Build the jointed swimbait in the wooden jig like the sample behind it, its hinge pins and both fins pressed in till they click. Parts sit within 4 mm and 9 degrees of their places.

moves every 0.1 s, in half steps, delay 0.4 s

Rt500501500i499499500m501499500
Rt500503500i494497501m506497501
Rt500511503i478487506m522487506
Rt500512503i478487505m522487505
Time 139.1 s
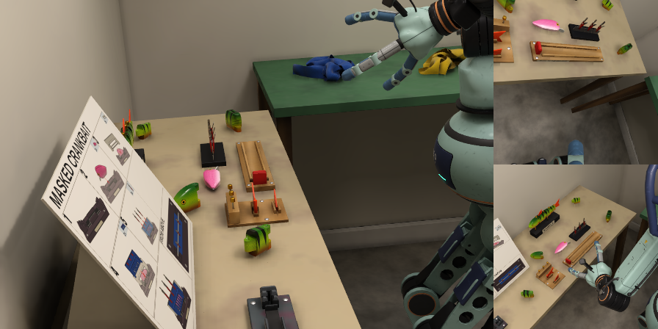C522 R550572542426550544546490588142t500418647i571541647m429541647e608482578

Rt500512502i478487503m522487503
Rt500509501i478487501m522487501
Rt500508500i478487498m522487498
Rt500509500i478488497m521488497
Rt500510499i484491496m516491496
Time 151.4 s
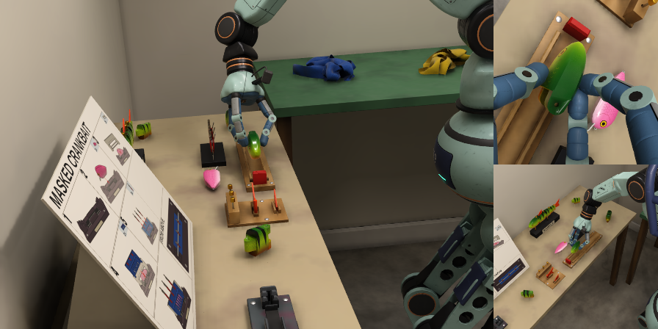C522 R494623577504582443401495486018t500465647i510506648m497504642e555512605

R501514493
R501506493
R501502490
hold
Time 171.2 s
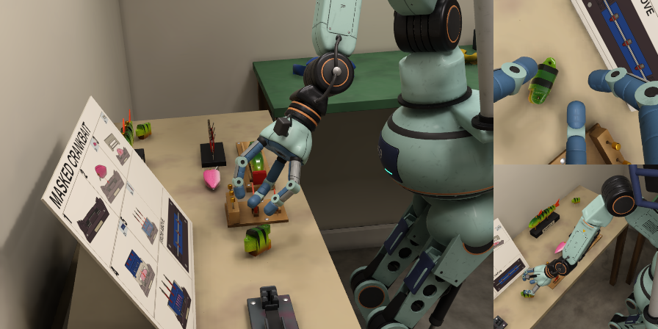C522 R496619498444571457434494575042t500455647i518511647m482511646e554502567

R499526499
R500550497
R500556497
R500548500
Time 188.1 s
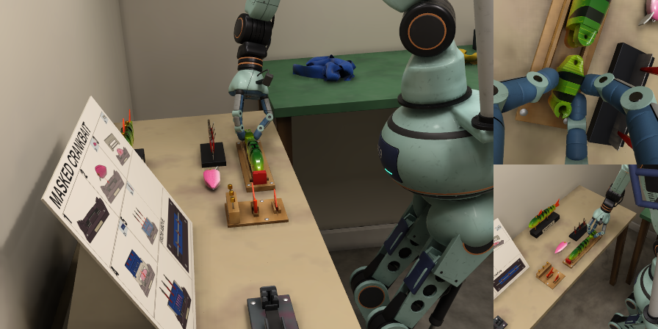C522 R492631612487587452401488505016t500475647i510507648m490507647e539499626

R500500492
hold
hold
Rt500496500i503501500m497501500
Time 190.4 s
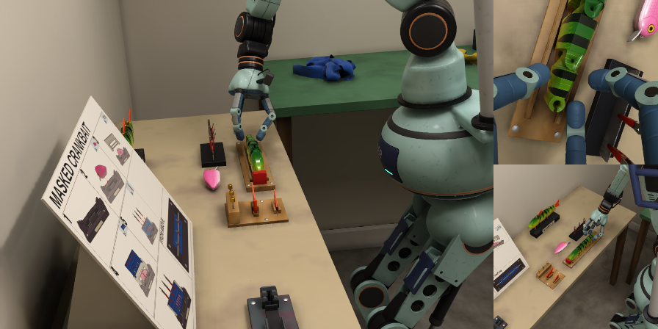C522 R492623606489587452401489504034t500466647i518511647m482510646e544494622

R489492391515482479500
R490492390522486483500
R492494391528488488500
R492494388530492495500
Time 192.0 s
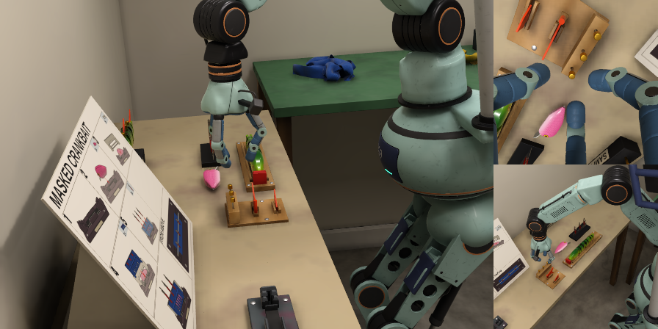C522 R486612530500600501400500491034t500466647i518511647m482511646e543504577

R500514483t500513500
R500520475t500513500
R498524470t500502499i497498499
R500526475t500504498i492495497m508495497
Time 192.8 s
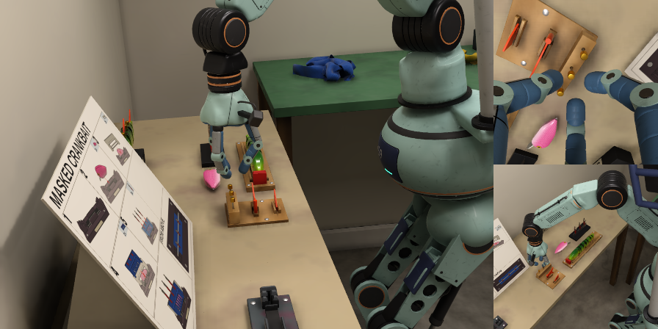C522 R486618524500600500400500491019t500478646i513507646m486508646e541508573

R500522500t500498501i502501501m499501501
R500520500t500495503i508505504m493505504
R500520500
R500518500
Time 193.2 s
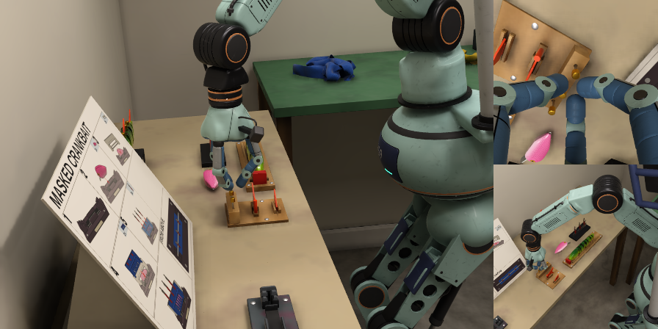C522 R486623522500600500400500491002t500488643i507503642m493504643e540511571

R500514500m498501501
hold
hold
hold
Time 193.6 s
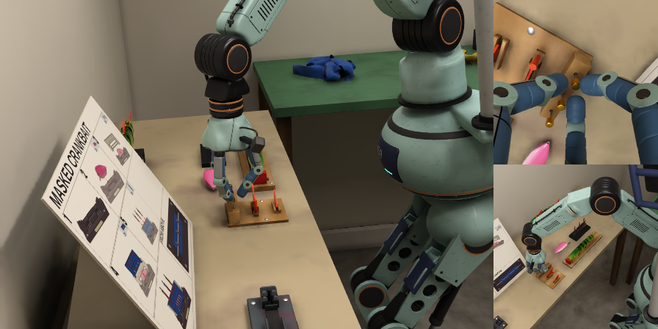C522 R486627522500600500400500491015t500483646i513507646m487508646e538513570

Rt500504500i496498500m504497500
hold
Rt500504500i496498500m505497500
Rt500504500i496498500m505497500
Rt500504500i496498500m505497500
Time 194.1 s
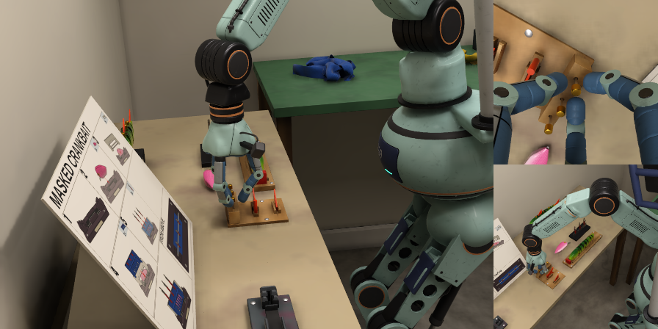C522 R486628522500600500400500491016t500484646i514508646m486508647e538513569

Rt500504500i496498500m505497499
Rt500504497i494496496m507496495
Rt500509495i487493492m513493491
Rt500513492i482490487m518490487
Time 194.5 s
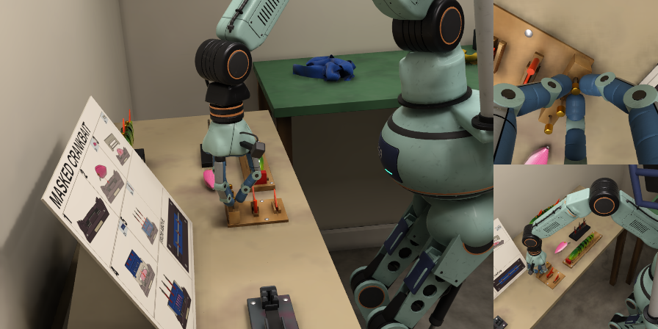C522 R486628522500600500400500491006t500489647i510506647m491505648e538513569

Rm517491488
R500488500i484490489m516491489
R500468500
R500448506
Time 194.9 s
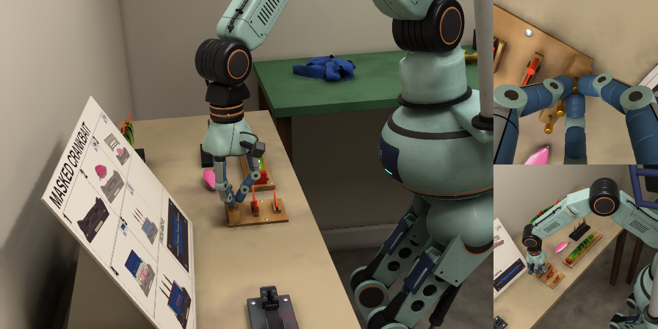C522 R486628522500600500400500491003t500489646i509505646m493504646e538513569

R502434516
R505438541
R509460576
R512480602
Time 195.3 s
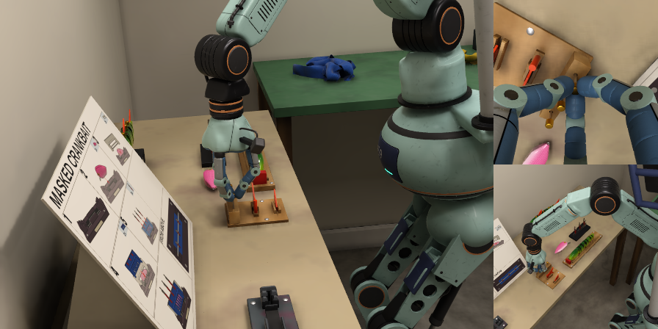C522 R486622522499600500400499491003t500490646i508505646m493504646e540510571

R512492607
R512498607
R514498609
R514498609
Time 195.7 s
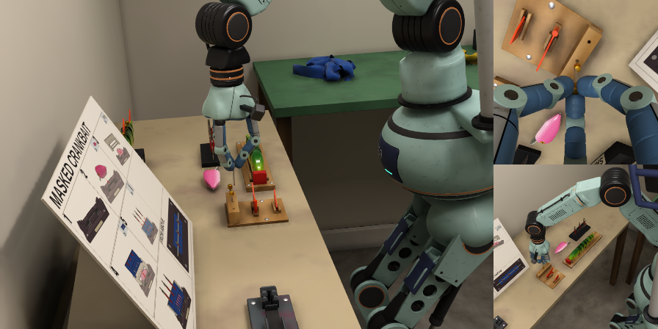C522 R488612537499600499400499491003t500490646i508505646m493504646e545500582

R512498605
R511498589
R508500564
R505500535
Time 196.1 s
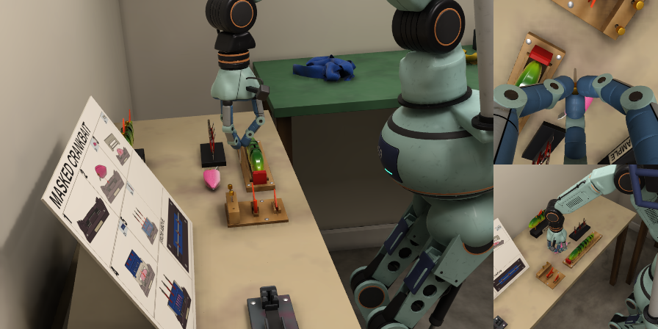C522 R490612558499600499400499491003t500490646i508505646m493504646e550493594

R500500514
hold
R499500499501500499500
hold
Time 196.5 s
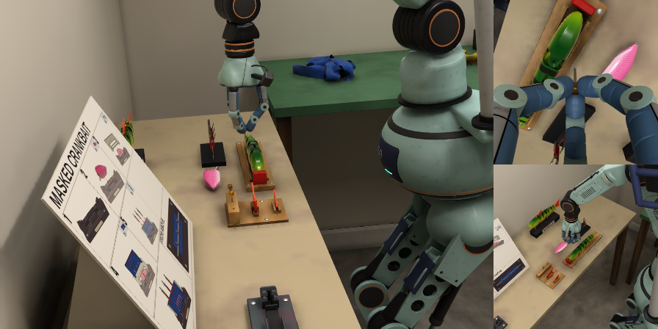C522 R493612575500600499400499491003t500490646i508505646m493504646e553490600

hold
R516502498501500501500i485489489m515492490
R528506497
R528510497501500501500
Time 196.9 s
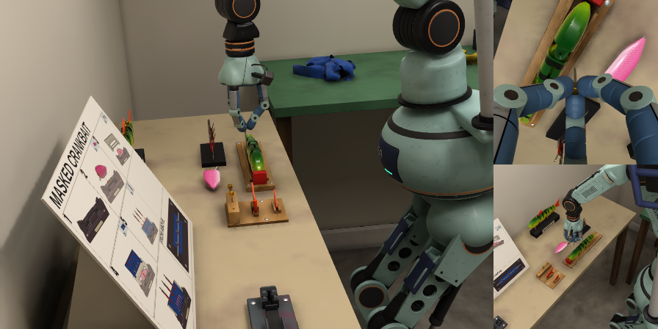C522 R492611576500600500400500491003t500490646i508505646m493504646e553490600

R520514500
R509512503
R500510506
R499510504
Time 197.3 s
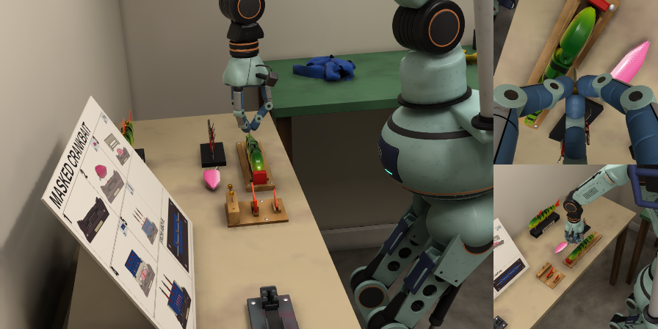C522 R497613575499600501400499491003t500490646i509504646m493504646e555489600

R500508500
hold
R500502500
hold
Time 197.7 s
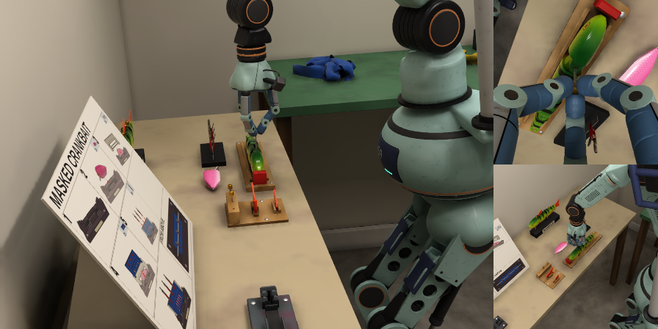C522 R498615576499600501400499491003t500490646i509504646m493504646e554489600

hold
R500504500
R500508500
R500512500
R500514500
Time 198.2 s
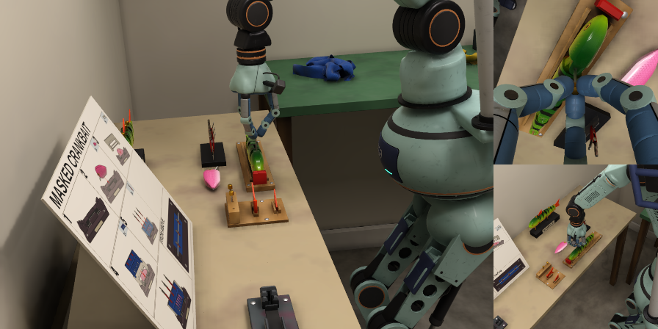C522 R498616576499600501400499491003t500490646i509504646m493504646e554490599

R501518499
R501518499
R500516500
R500512500
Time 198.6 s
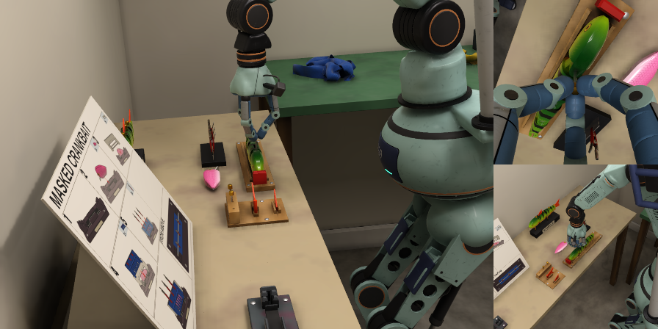C522 R498618576499600501400499491003t500490646i509504646m493504646e552490599

R500510500
hold
hold
hold
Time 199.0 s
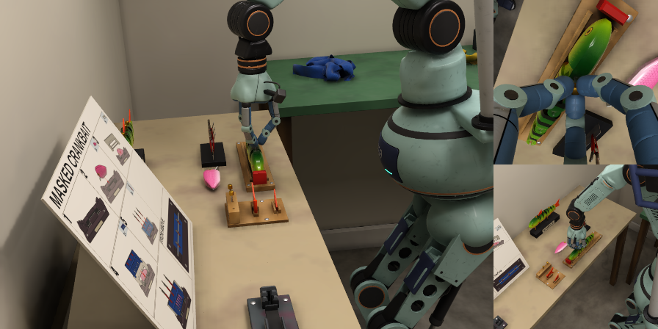C522 R498621576499600501400499491003t500490646i509504646m493504646e550491598

Rt500510495i488492492m511494494
Rt500503498i496497497m504498498
Rt500499500i501500500m499500500
Rt500497500i503501500m497501500
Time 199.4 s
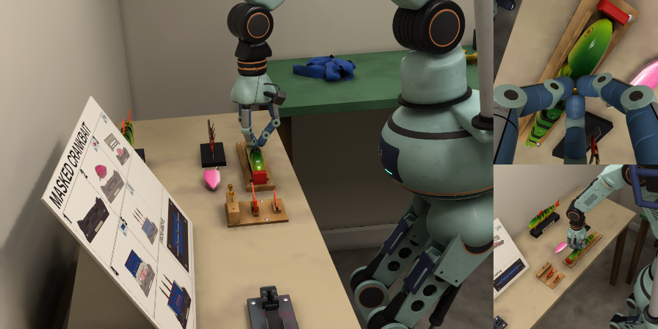C522 R498621576499600501400499491003t500490646i509505646m492504646e550492598

Rt500495500i504502500m496502500
hold
Rt500499500
Rt500499500i501501500m497502500
Rt500499501i501501501m497502500
R500498500i501501501
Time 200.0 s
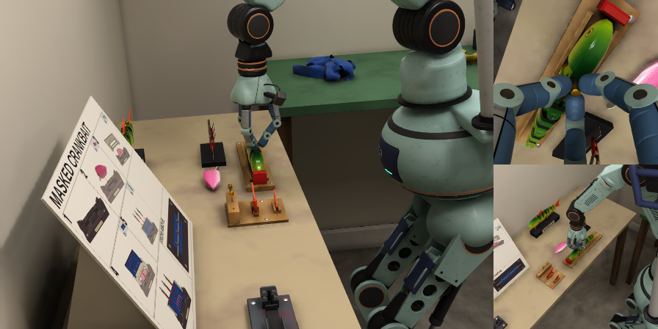C522 R498622576499600501400499491011t500486646i512506646m489505646e550492598

R500492500i501501501
R499474496
R496460484i500501500m500501500
R487472451
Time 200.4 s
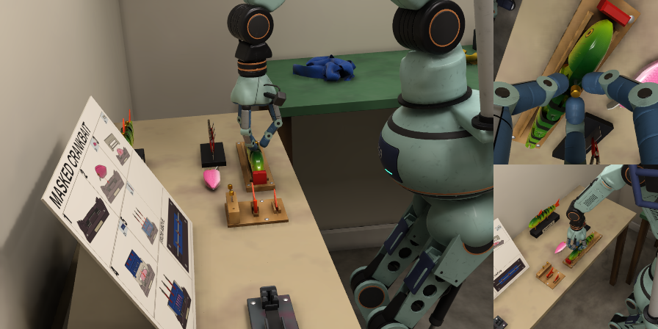C522 R498622576499600501400499491016t500484646i514507647m486507646e550492598

R479496415
R472510397
R471514393
R471514393497500500500
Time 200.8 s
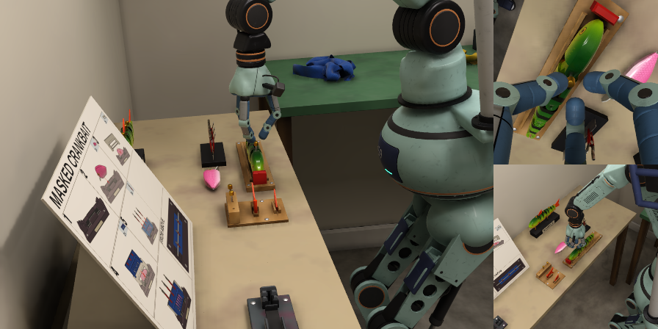C522 R497616571499600501400499491017t500483647i514508647m486508646e552491597

R472514394
R474518401
R475524411499500499500
R484530445
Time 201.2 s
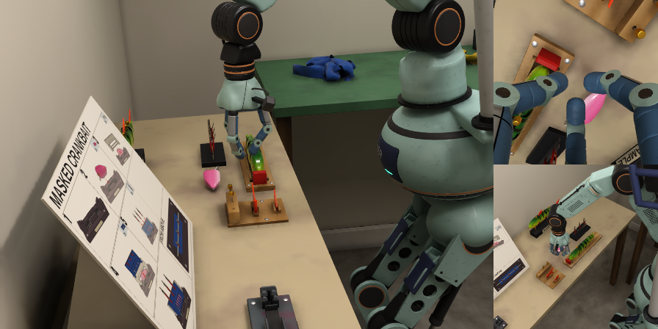C522 R490619545500600501400500491017t500483647i514508647m486509646e545499585

R493536479
R499530499
R500522500
R500512500
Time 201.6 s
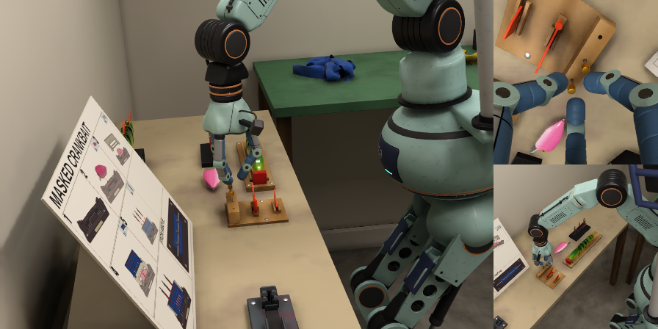C522 R485623530501600501400501491017t500483647i514509647m486509646e539509574

hold
hold
Rt500505500i495497500m504498500
hold
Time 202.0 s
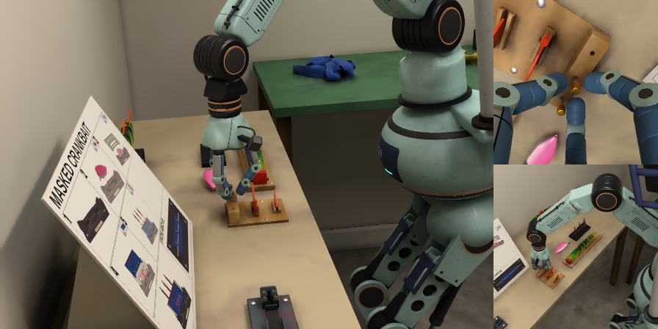C522 R485628530500600500400500491017t500483647i514509647m486509646e538511573

Rt500505500m504498500
Rt500505500i495497500m504497500
Rt500505500i495497500m504497500
Rt500501500i499499500m504497500
Rt500505497i493496495m506496496
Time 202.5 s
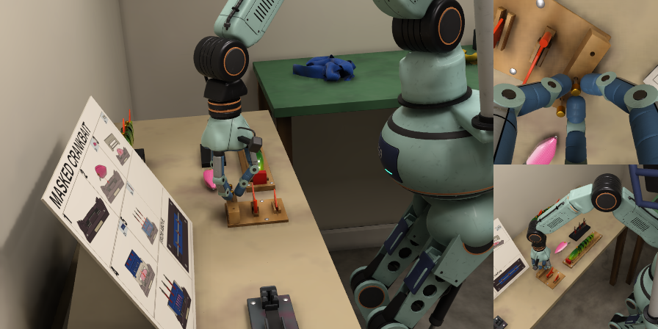C522 R485628530500600500400500491008t500489647i510506647m489507646e538511573

Rt500511493i486492490m512493491
R500498500t500513493i484491489m515492490
R500478500t500510494i487493492m512494492
R501458504m512493493
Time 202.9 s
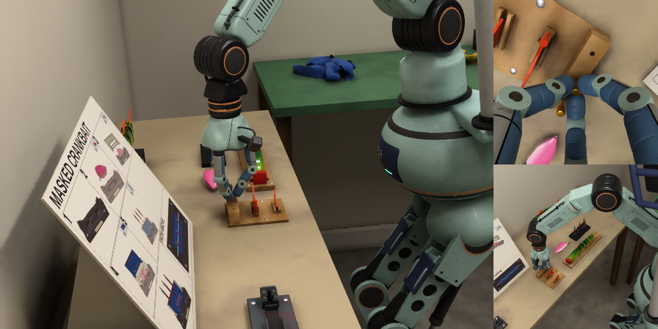C522 R485628530500600500400500491005t500489647i509505648m491505647e538511573

R504450524t500509495i488493493
R503452548
R505466578
R508480600
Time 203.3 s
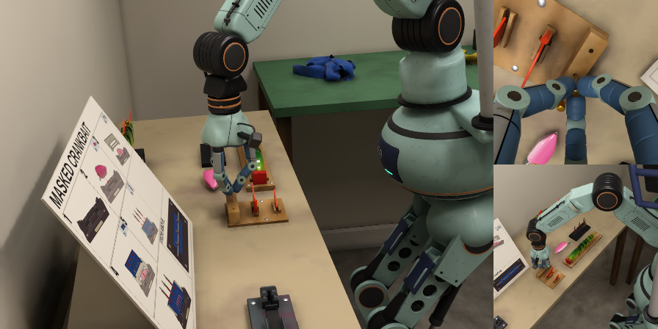C522 R485624530500600500400500491003t500491646i508505646m491505646e539509575

R510488610
R511490614t500510495i487492492m512493492
R511490614t500511494i486492491m513492491
R510490613t500512494i484491490m515491491
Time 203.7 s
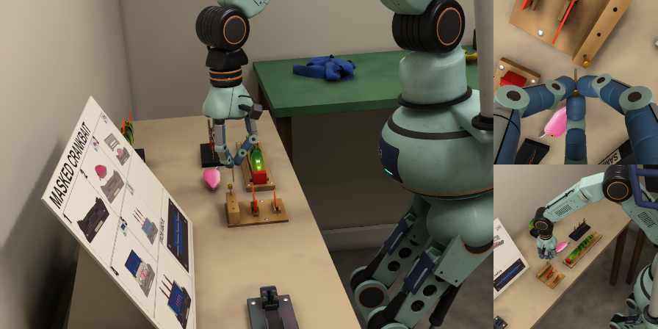C522 R487616546500600500400500491003t500491646i508505646m491505646e544500585

R510488610t500514492i483490488m516491489
R508490603
R506492579t500513493
R505496552i483491489
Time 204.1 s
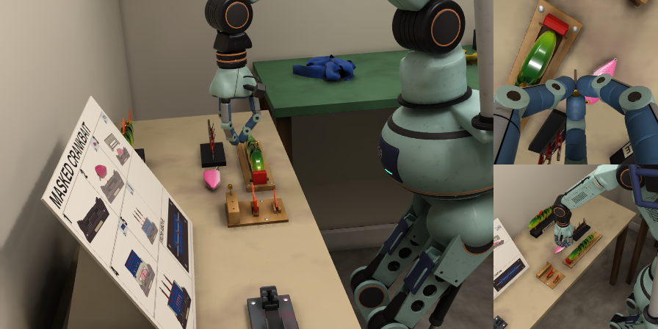C522 R489613574500600499400500491003t500491646i508505646m491505646e549493597

R503498525
R501500507
hold
hold
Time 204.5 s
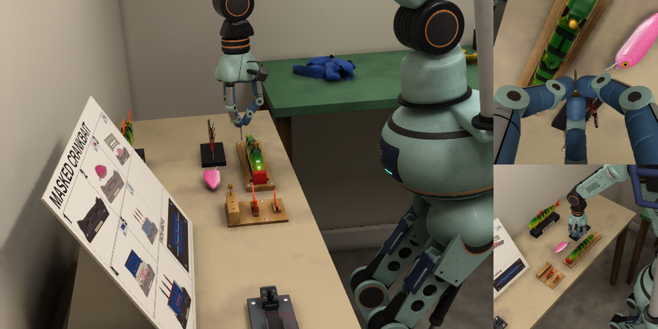C522 R491612589500600500400500491003t500491646i508504646m491505646e553489604

R516502498
R530506498
R530510498
R521512501499500501500
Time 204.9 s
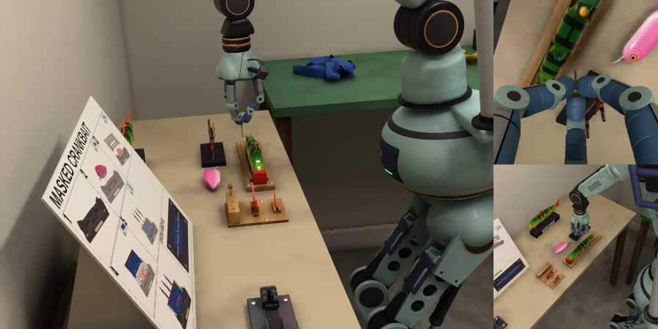C522 R491612589500600500400500491003t500491646i508504646m491505646e553489604

R509512503
R500512506
R497510503
R500508500
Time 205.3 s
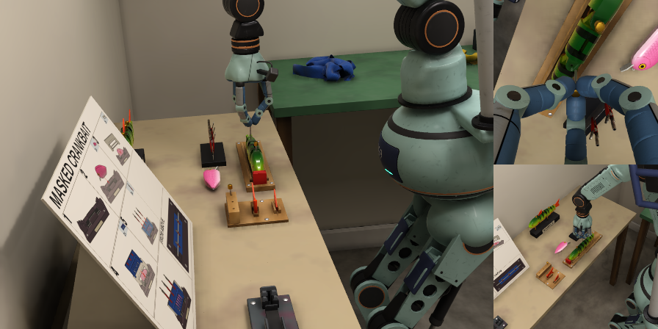C522 R496614589500600500400500491003t500491646i508504646m491505646e555488605

hold
hold
hold
R501504499
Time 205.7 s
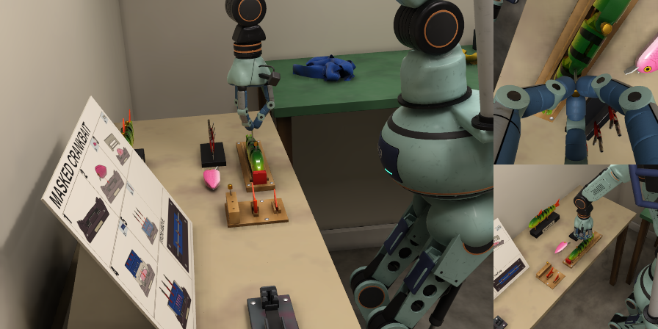C522 R496616590500600500400500491003t500491646i508504646m491505646e554489604

R501508499
R501512499
R499516499
R499518499
R500518500
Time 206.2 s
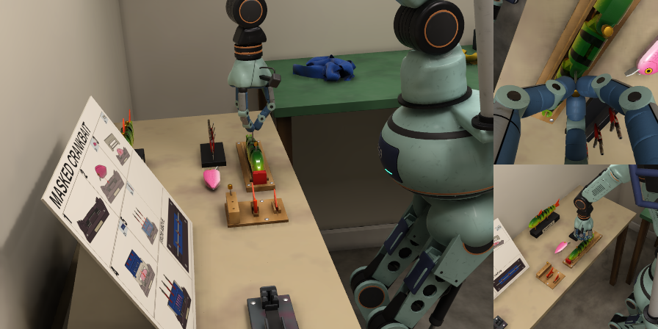C522 R497617589500600500400500491003t500491646i508504646m491505646e553489604

R501518501
R500512500
R500508500m515490490
R500508500
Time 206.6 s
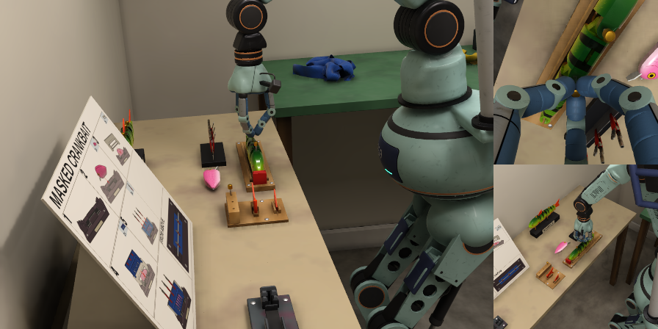C522 R497620589500600500400500491003t500491646i508504646m492505645e551490604

hold
hold
Rt500510495i487493492m512493493
Rt500503498i495498498m504497498
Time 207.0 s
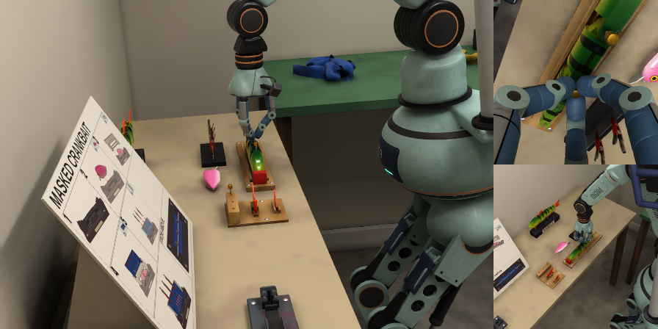C522 R497621589499600500400499491003t500491646i508504646m491505645e550491603

Rt500499500i501500500m499500500
Rt500497500i503502500m497501500
Rt500495500i504502500m496502500
Rt500494500i506504500m495503500
Ri504503500m496503501
Rm498501501
hold
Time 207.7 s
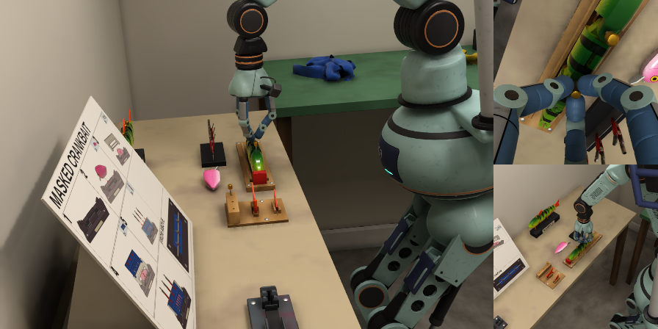C522 R497622589500600500400500491009t500488646i511506646m489506645e550491603

R500498500
R500494500
R500474500
R499456493
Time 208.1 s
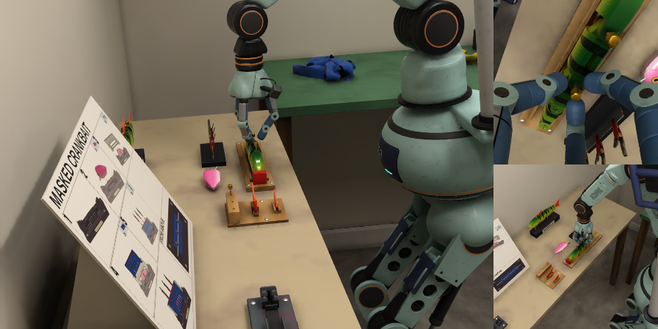C522 R497622589500600500400500491018t500483646i515509646m485508646e550491603

R491452466
R485464435
R479488413
R476510401
